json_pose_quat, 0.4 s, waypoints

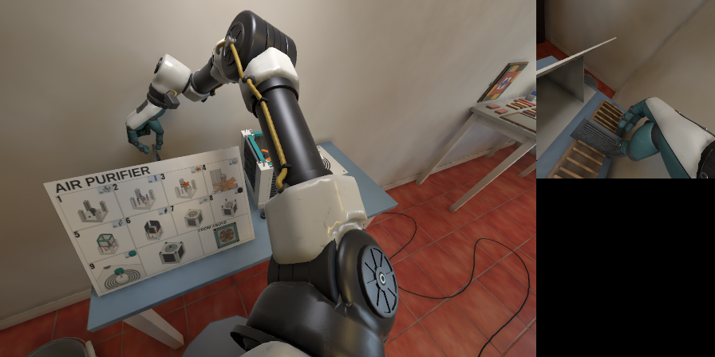R 587 -397 210, 0 -1 -100, 62 78 -1, 17, tips 15 31 124, 23 63 125, 6 63 125, -10 40 66, -22 39 60. Base. Head -64 42. Camera 77 -80 610, 26 -66 -70, -89 -44 9
{"arm": {"position": [0.587, -0.397, 0.210], "rotation": [0.000, -0.331, -0.944, 0.003], "gripper": 0.017, "thumb": [0.015, 0.031, 0.124], "index": [0.023, 0.063, 0.125], "middle": [0.006, 0.063, 0.125], "ring": [-0.010, 0.040, 0.066], "little": [-0.022, 0.039, 0.060]}, "base": [0.000, 0.000, 0.000], "head": [-1.115, 0.734]}

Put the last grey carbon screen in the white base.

{"arm": {"position": [0.588, -0.395, 0.169], "rotation": [0.002, -0.333, -0.943, 0.002], "thumb": [0.016, 0.031, 0.124], "middle": [0.005, 0.062, 0.125], "little": [-0.021, 0.039, 0.059]}, "head": [-1.113, 0.733]}
